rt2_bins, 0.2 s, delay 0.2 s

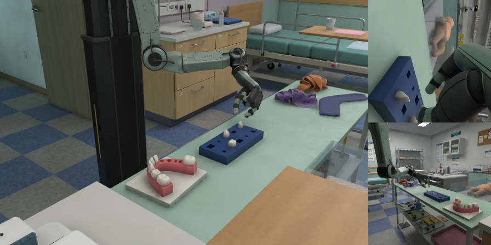R 483 148 93, 11 -74 -66, 99 9 5, 15, tips 19 32 149, 20 80 150, 8 53 89, -13 49 79. Camera 1185 -882 605, -64 65 -41, 71 70 0

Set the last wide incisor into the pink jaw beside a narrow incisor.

0 128 128 118 128 128 128 221 128 128 128 128 128 128 128 128 128 128 128 128
